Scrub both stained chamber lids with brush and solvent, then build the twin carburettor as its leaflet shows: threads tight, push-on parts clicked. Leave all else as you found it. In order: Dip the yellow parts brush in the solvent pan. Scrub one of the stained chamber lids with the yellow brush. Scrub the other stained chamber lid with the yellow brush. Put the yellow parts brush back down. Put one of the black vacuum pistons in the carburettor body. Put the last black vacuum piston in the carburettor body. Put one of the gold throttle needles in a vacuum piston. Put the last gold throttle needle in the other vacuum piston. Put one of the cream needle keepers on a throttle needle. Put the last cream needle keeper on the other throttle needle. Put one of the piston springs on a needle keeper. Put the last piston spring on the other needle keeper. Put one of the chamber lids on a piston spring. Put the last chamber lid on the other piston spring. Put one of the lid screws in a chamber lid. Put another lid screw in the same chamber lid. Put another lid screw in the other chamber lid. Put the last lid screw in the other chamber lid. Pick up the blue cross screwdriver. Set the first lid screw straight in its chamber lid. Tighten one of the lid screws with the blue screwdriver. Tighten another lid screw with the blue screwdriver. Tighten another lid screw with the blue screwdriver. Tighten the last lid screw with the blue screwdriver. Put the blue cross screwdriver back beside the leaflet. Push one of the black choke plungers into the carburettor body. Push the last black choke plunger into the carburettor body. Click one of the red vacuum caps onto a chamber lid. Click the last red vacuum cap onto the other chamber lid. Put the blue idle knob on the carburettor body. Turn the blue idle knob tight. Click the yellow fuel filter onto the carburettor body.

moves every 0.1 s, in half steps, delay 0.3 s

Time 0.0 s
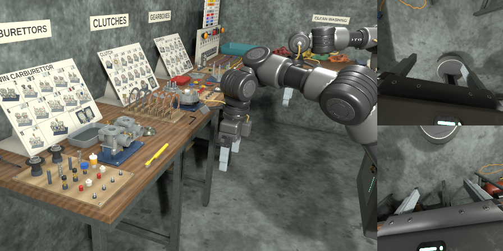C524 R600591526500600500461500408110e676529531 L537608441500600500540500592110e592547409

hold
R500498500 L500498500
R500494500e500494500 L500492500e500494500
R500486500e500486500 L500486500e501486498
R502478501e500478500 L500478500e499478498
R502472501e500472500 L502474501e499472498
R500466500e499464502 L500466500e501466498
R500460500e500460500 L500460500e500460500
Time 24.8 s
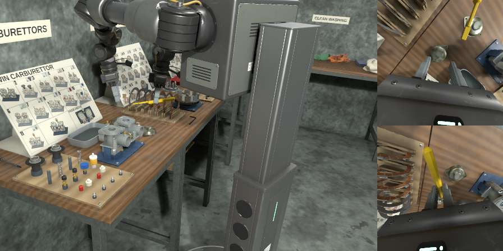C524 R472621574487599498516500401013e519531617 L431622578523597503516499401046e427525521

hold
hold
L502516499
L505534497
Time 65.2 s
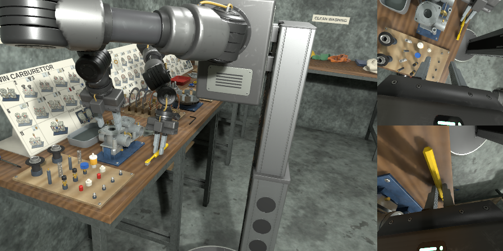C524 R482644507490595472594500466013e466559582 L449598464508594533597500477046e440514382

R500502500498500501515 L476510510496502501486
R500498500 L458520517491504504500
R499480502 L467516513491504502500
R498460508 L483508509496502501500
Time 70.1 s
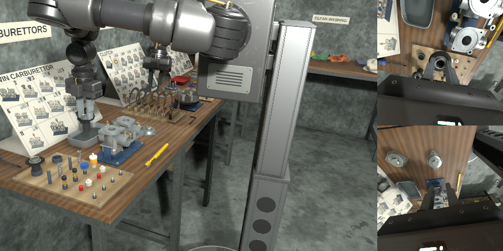C524 R472598561492594467597500477028e501517638 L427602494499600500593501464025e428507440

L521524508
L506526502
L500522500
L500518500
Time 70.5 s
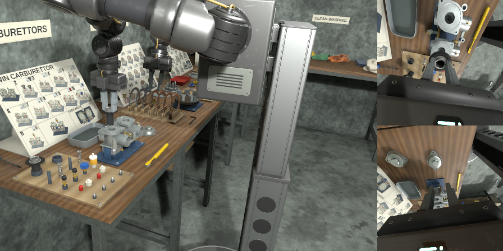C524 R472598561492594467597500477028e501517638 L441601500500600500593500463025e429506446

L502518499
L502512499
hold
L501500498
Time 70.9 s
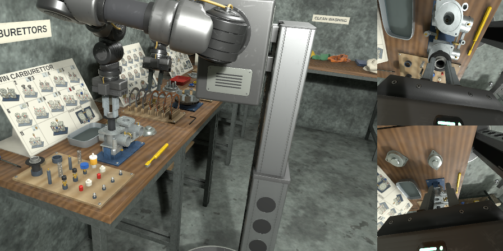C524 R472598561492594467597500477028e501517638 L441605500500600500593500464025e429509447

hold
hold
hold
hold
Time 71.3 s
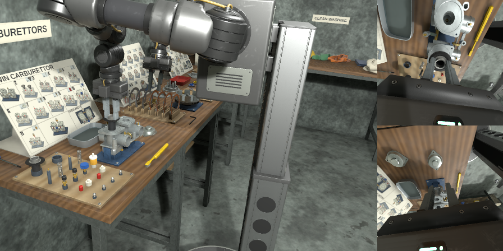C524 R472598561492594467597500477028e501517638 L442606500500600500593500464025e429510447

hold
L502498499
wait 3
L501520498
L501540498
L502550499
L502546499
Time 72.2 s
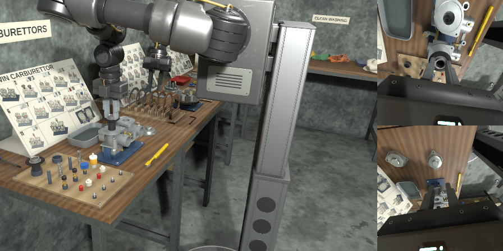C524 R472598561492594467597500477028e501517638 L442607500500600500593500464025e428511447

L502528499
L502510499
hold
hold
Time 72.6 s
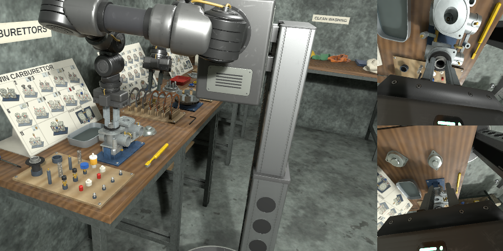C524 R472598561492594467597500477028e501517638 L441616500500600500593500464025e428518448

L502502499500500500510
L502502499500500500507
hold
hold
